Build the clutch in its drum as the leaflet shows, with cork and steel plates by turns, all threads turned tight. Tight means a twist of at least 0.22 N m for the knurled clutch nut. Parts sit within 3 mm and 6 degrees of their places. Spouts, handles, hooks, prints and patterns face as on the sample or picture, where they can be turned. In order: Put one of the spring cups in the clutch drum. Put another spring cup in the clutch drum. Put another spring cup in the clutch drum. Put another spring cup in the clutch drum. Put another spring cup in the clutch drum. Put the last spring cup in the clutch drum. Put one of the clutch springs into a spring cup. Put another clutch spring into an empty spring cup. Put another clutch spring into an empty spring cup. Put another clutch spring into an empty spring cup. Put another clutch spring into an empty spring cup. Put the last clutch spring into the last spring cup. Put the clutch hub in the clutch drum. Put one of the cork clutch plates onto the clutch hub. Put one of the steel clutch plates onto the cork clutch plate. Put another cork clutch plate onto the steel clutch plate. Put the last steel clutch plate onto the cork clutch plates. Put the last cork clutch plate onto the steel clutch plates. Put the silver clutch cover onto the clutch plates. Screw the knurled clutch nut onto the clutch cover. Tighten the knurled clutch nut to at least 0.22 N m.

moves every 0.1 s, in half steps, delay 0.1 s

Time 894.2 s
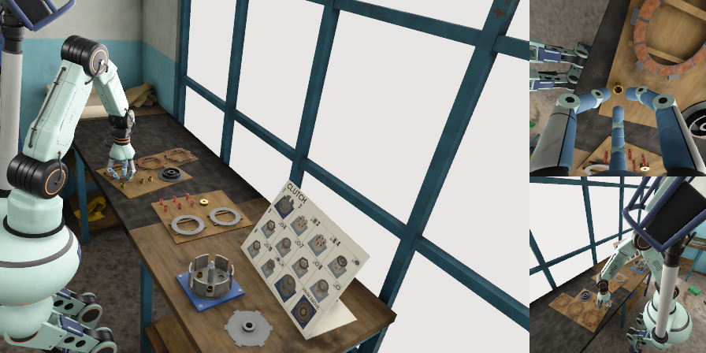C529 R386721610500600500582500558026t500479646i518510647m482511646e377590556

hold
R500518500
R499538502
R499542502
R501532503
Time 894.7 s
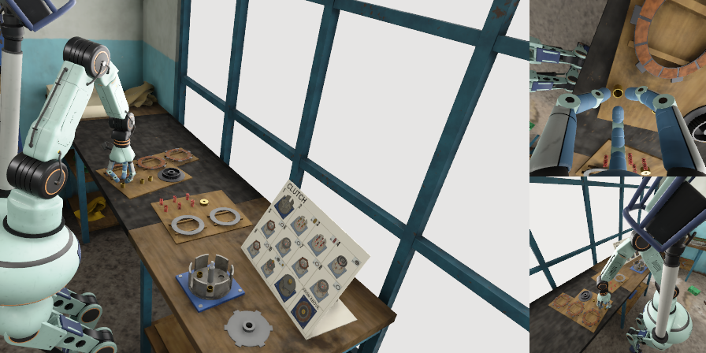C529 R386726610500600500582500558026t500479646i518510647m482511646e378593561

R500518500
hold
hold
hold
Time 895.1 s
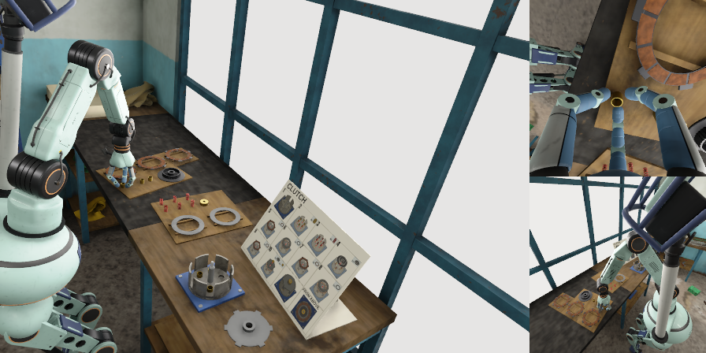C529 R386729610500600500582500558026t500479646i518510647m482511646e379594562

Rt500504501i495497500m503498501
hold
Rt500505500m504497500
Rt500503499i497498499m503498499
Rt500507497i492496496m507495496
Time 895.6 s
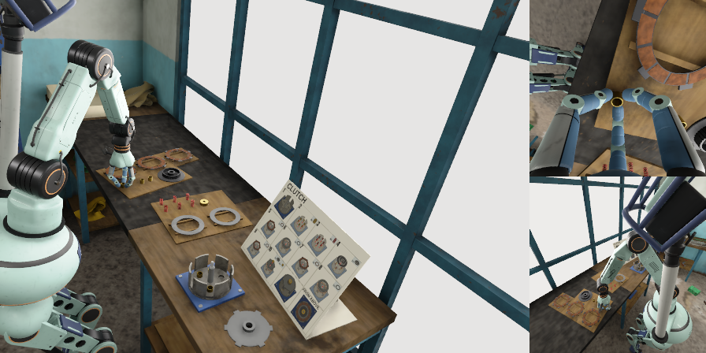C529 R386729610500600500582500558018t500483647i514508647m485509647e379594562

Rt500501500i499500500m502499500
Rt500501500m501499500
Rt500502499i497498499m503498499
R501488498t500506497i492495496m507496496
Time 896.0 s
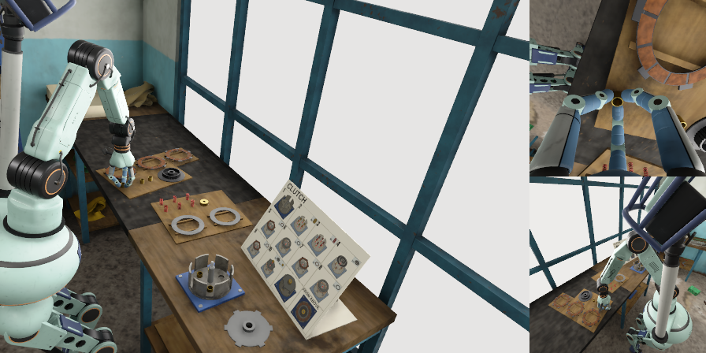C529 R386729610500600500582500558016t500484647i513508647m486508647e379594562

R505468496i493496496
R518460475t500504498i495497497m505497497
R540464447m504497498
R556474426t500504498i494497497m505497497
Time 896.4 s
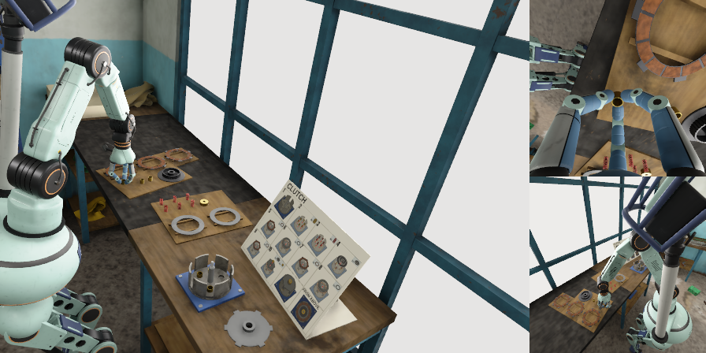C529 R387724608500600500582500558013t500485646i512507646m487508646e378591557

R563482418t500506498i493496497m507496497
R564488414t500506497i492496496m508495496
R565490413
R565490413m507495496
